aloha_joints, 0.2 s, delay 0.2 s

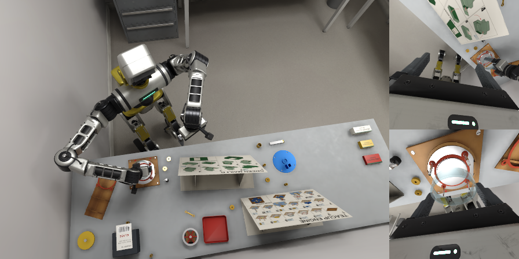R joints 118 61 -123 109 119 -85 70, 354 -262 97, -29 17 -94, -50 -86 0, 99. L joints 142 1 -123 57 -32 99 -135, 450 18 363, 0 0 -100, 0 -100 0, 110. Torso joints 349. Base. Camera 717 -204 1329, -27 24 -93, 63 78 2
[2.477, 0.013, -2.148, 0.996, -0.557, 1.724, -2.361, 1.00, 2.065, 1.069, -2.153, 1.898, 2.082, -1.478, 1.221, 0.90, 0.349, 0.000, 0.000, 0.000]

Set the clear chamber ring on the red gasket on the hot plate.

[2.477, 0.013, -2.148, 0.995, -0.557, 1.724, -2.361, 1.00, 2.042, 1.065, -2.158, 1.893, 2.074, -1.464, 1.215, 0.84, 0.349, 0.000, 0.000, 0.000]
